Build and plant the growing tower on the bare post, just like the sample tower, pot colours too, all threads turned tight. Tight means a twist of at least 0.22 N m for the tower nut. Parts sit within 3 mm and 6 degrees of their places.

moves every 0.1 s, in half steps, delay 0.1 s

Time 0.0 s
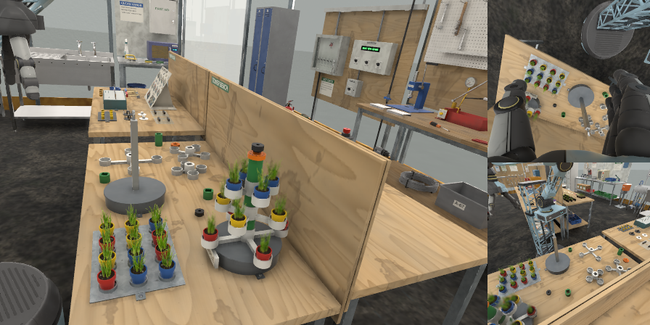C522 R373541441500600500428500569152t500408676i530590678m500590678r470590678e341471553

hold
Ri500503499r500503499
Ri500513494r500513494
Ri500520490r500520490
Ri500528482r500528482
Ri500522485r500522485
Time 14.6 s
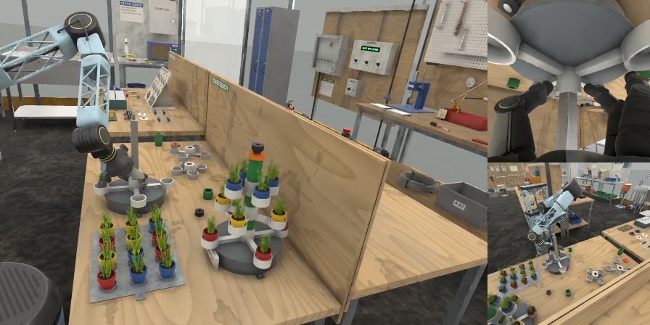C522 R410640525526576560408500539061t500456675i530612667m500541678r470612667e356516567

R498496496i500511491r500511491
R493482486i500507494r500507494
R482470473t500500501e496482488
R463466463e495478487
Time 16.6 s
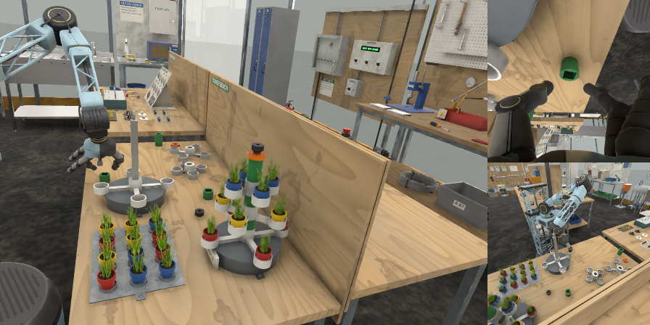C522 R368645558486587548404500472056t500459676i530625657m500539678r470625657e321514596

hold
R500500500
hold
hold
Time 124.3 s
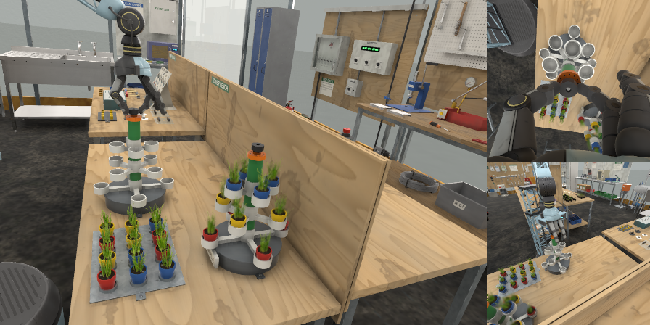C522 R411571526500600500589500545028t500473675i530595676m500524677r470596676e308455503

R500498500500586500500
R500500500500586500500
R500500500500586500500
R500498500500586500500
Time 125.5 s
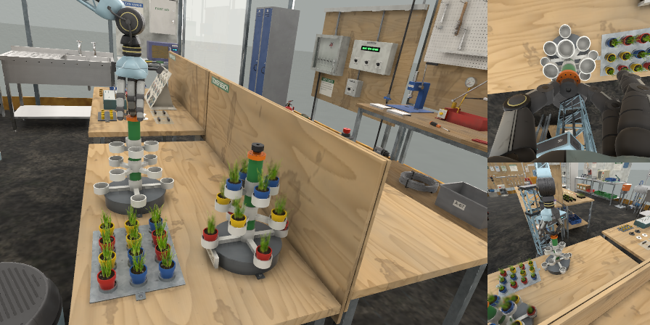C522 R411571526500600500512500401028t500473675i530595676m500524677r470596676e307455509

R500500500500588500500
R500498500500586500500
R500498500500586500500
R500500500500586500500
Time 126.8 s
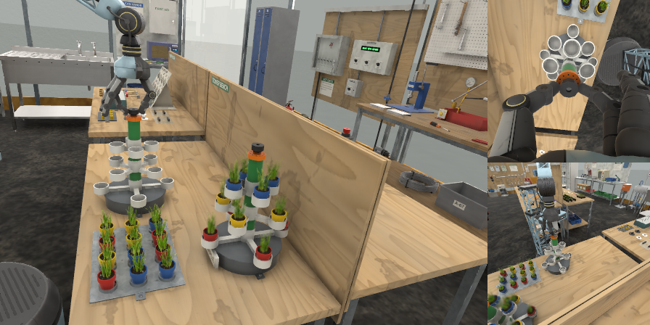C522 R411571526500600500412500453033t500471675i530595676m500527677r470596676e306455513

Rt500498500i500513493m500503500r500513493
R500500500500492500500t500498501i500519490m500502501r500517490
R500500500500480500500i500523486m500502501r500516490
R500498500500458500500i500515489r500515490
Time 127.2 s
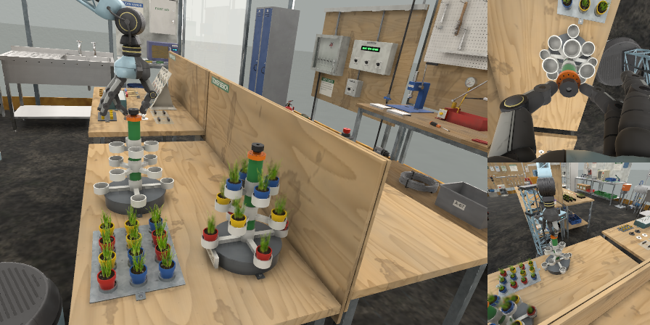C522 R411571526500600500413500451040t500467675i530605672m500531677r470605671e306455513

R500498500500434500500t500499500i500509492r500513490
R500500500500420500500i500507494r500510492
R500500500500414500500i500506495r500506495
R500500500500414500500
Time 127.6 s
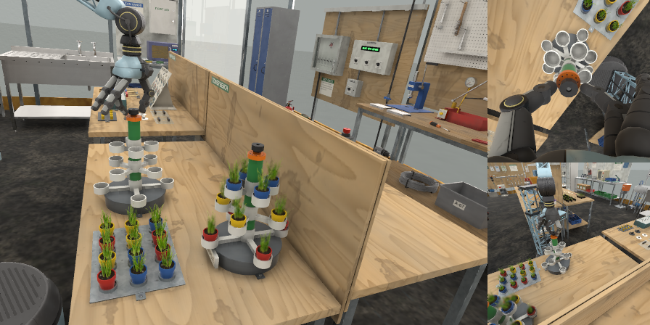C522 R411571526500600500441500419043t500466676i530621660m500532678r470621660e306455512

R500500500502412499500e502500483
R500500500500412500500
R499500498500414500500
R499500503500414500500
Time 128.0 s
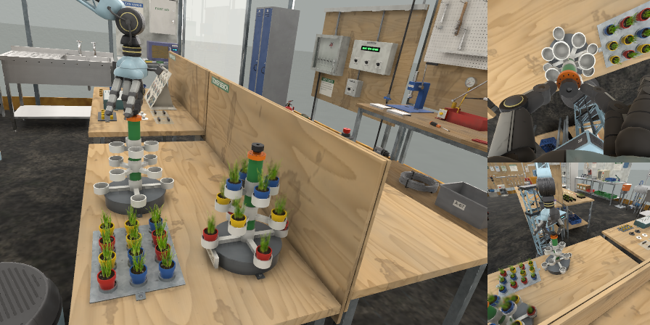C522 R411571526500600500510500401043t500465676i530624657m500532678r470625657e307455509

R500500500500414500500
R502500499500412500500
R500500500500412500500
R500500500500414500500
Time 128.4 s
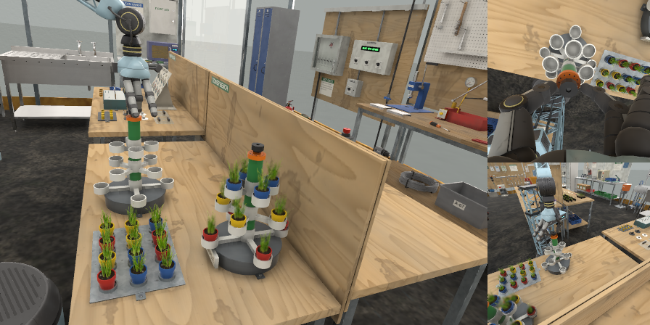C522 R412571526500600500562500422043t500465676i530624657m500532678r470625657e307455507

R498498501500414500500
R500500500500414500500
R500500500500412500500
R499500498500412500500
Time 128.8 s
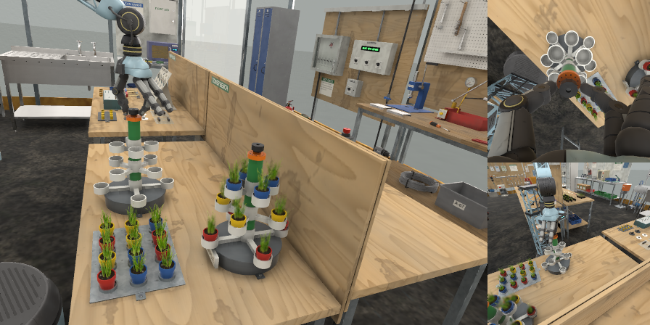C522 R411571526500600500597500474043t500465676i530624657m500532678r470625657e308455506

R499500498500414500500
R500500500500414500500e502500483
R500500500500414500500
R500500500500414500500
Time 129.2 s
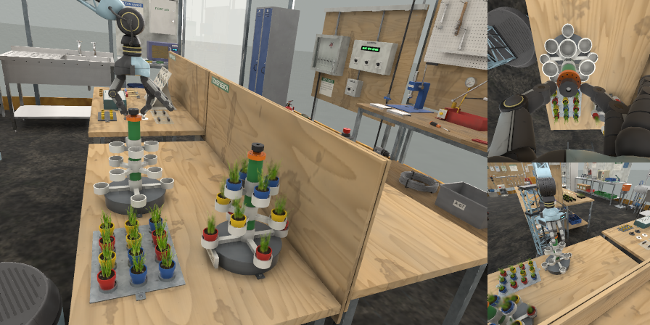C522 R411571526500600500589500545043t500465676i530624657m500532678r470625657e308455502

R498498501500412500500
R498498501500412500500
R501500497500414500500
R500500500500414500500
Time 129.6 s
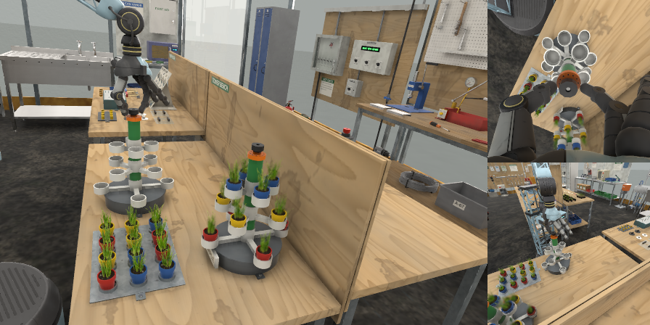C522 R411571526500600500551500586043t500465676i530624657m500532678r470625657e308455501

R501500502500414500500
R500500500500412500500
R500500500500412500500
R500500500500414500500
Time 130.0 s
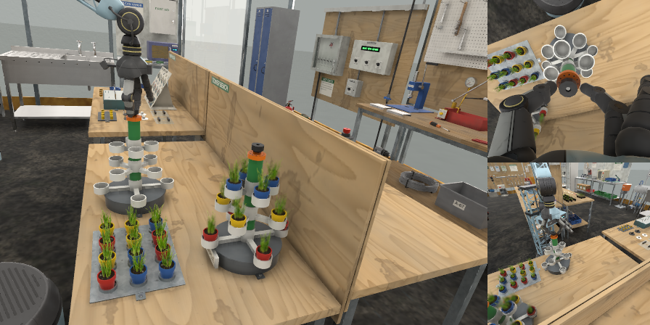C522 R411571526500600500489500599043t500465676i530624657m500532678r470625657e309455499

R500500500500414500500
R500500500500430500500t500504500m500496500
R500500500500458500500t500507500m500493500
R500500500500482500500t500510500m500490500
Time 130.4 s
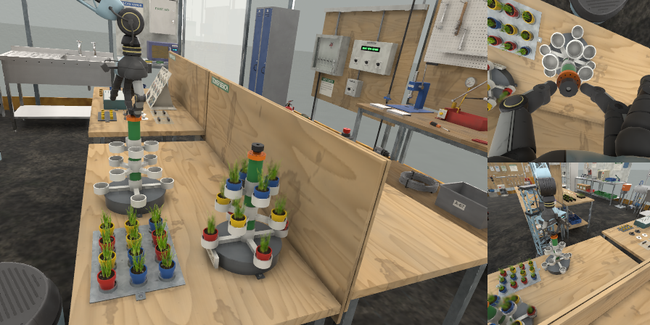C522 R411571526500600500434500575042t500466676i530624657m500532678r470625657e309456497

Rt500503499i500499501m500496499
Rt500506498i500495504m500490497r500497503
Rt500511496i500493506m500482493r500493506
Rt500513495i500492506m500479492r500491508
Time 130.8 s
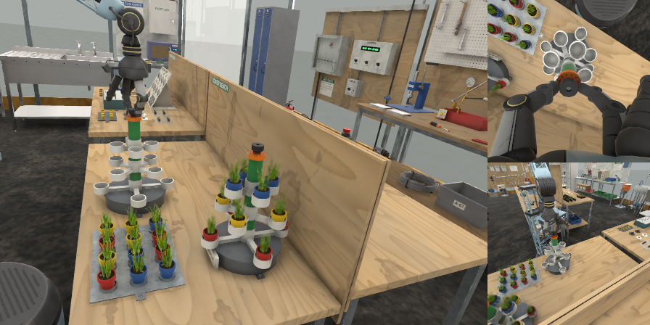C522 R411571526500600500428500570032t500471676i530623658m500526678r470624658e309456497

R500498500500522500500t500514496i500492506m500479493r500492507
R499498498500556500500i500492506r500492506
R499498498500578500500i500492505r500492505
R500498500500586500500i500492505r500494504e498500505
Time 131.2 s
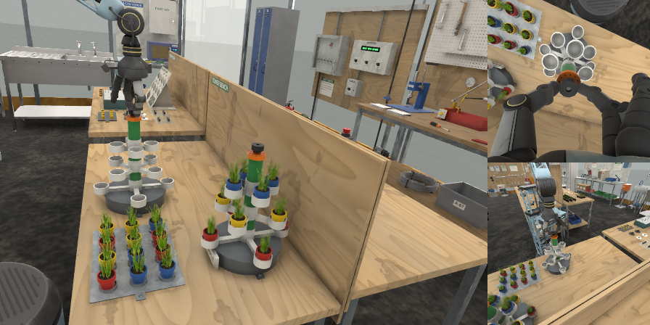C522 R411571526500600500449500586029t500472675i530613666m500525677r470613667e309456498

R500498500500588500500i500492505r500493504
R500498500500586500500i500492505r500492505
R500498500500586500500i500492505m500479492
R500498500500586500500i500492504r500494503
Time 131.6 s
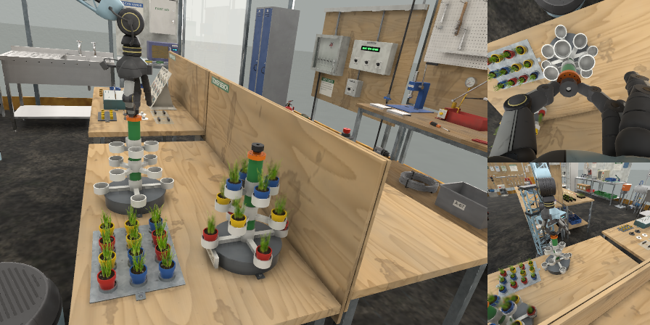C522 R411571526500600500503500600029t500472675i530604672m500525678r470605671e309456499

R498498501500586500500
R498498501500586500500
R498498501500586500500i500497501r500497501
R499500498500588500500
